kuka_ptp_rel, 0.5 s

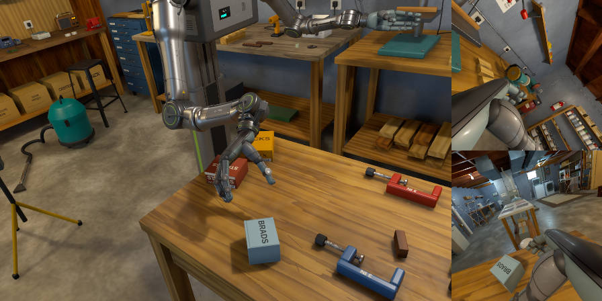R joints 13 23 98 -34 -90 131, 630 -581 111, 69 -35 -63, -45 -89 0, 105, tips 18 -6 148, 25 117 149, 5 117 149, -15 118 144, -33 118 125. L joints -1 44 110 -13 -27 150, 663 509 285, 89 -46 2, -46 -88 8, 114, tips 18 13 147, 25 -124 148, 5 -124 149, -15 -125 145, -33 -123 122. Torso joints 872. Camera 1063 -1076 655, -60 59 -54, 75 64 -13

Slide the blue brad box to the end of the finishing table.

R: PTP_REL {A1 14.12, A2 1.20, A3 -25.18, A4 -1.85, A5 -2.48, A6 13.36}
L: PTP_REL {A1 -0.08, A2 0.07, A3 0.12, A4 -0.10, A5 -0.04, A6 0.16}
